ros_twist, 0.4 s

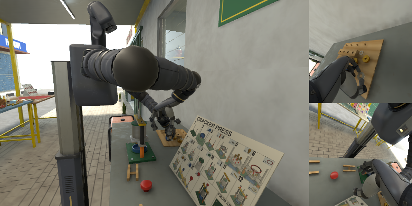R 319 -266 252, 0 0 -100, -80 60 0, 50, tips 15 14 125, 24 79 125, 6 79 126, -10 40 66, -21 39 59. L 473 94 33, 0 0 -100, -69 -72 0, 11, tips 18 -28 107, 18 -64 108, 7 -44 65, -10 -42 57, -21 -41 52. Base. Camera 162 -871 466, 20 97 -17, 98 -20 1

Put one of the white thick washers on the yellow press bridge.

right_twist: {linear: {x: 0.000, y: 0.000, z: 0.000}, angular: {x: 0.00, y: 0.00, z: 0.00}}
right_gripper: {position: 0.050}
right_thumb: {thumb_x: 0.000, thumb_y: 0.000, thumb_z: 0.000}
right_index: {index_x: 0.000, index_y: 0.000, index_z: 0.000}
right_middle: {middle_x: 0.000, middle_y: 0.000, middle_z: 0.000}
right_ring: {ring_x: 0.000, ring_y: 0.000, ring_z: 0.000}
right_little: {little_x: 0.000, little_y: 0.000, little_z: 0.000}
left_twist: {linear: {x: -0.052, y: -0.036, z: 0.115}, angular: {x: 0.00, y: 0.00, z: -0.60}}
left_gripper: {position: 0.000}
left_thumb: {thumb_x: 0.000, thumb_y: 0.000, thumb_z: 0.000}
left_index: {index_x: 0.000, index_y: 0.000, index_z: 0.000}
left_middle: {middle_x: 0.000, middle_y: 0.000, middle_z: 0.000}
left_ring: {ring_x: 0.000, ring_y: 0.000, ring_z: 0.000}
left_little: {little_x: 0.000, little_y: 0.000, little_z: 0.000}
cmd_vel: {linear: {x: 0.000, y: 0.000}, angular: {z: 0.000}}
